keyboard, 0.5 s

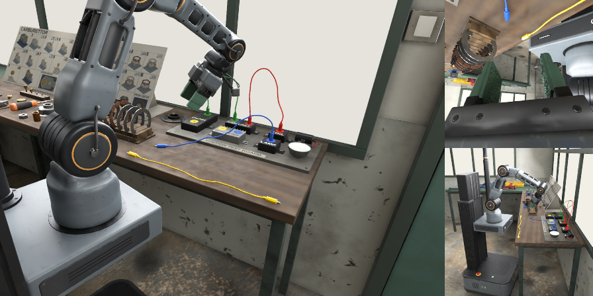R -76 254 848, -54 84 -7, 38 16 -91, 56. Base. Camera 425, 3 43 90, 100 -7 0

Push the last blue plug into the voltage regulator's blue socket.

> a47 f24 s1 k10 e9 j15
